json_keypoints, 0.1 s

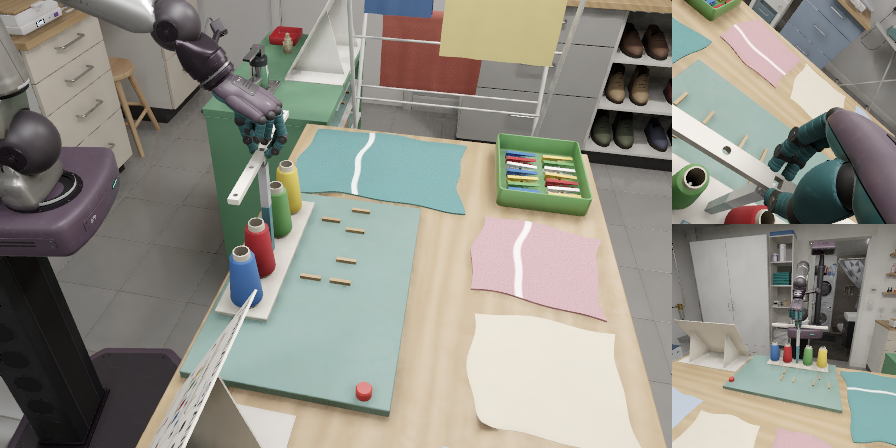R 489 -32 1146, 0 1 -100, 99 -17 0, 13, tips 15 32 125, 24 59 125, 6 59 125, -10 42 56, -22 41 51. Base. Camera 621 -857 1637, 0 78 -62, 100 1 1
{"arm": {"points": [488.8, -32.9, 1266.4, 473.0, -29.3, 1146.4, 505.4, -34.8, 1146.5], "thumb": [15.3, 31.6, 124.8], "index": [24.3, 59.5, 125.2], "middle": [6.1, 59.4, 125.3], "ring": [-10.5, 42.0, 56.0], "little": [-22.0, 41.4, 51.1]}, "base": [0.0, 0.0, 0.000]}

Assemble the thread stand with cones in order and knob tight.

{"arm": {"points": [488.5, -33.2, 1260.0, 479.1, -30.7, 1140.0, 498.9, -34.0, 1140.0], "thumb": [17.2, 50.5, 118.7], "index": [22.7, 50.8, 122.3], "middle": [5.6, 50.6, 121.5], "ring": [-10.7, 42.2, 55.9], "little": [-21.2, 40.6, 51.6]}, "base": [0.0, -0.1, 0.000]}
